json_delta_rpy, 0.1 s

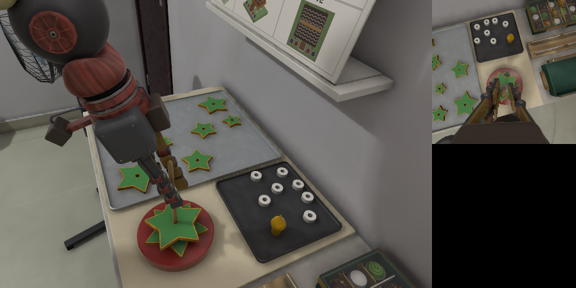R 590 -110 142, 30 -6 -95, -20 -98 -1, 20. Camera 518 -402 497, 34 68 -65, 91 -41 4

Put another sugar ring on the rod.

{"arm": {"position": {"x": -0.3, "y": -0.4, "z": -13.6}, "rotation": {"roll": -0.2, "pitch": -0.3, "yaw": 0.0}, "grip": 0.14}}
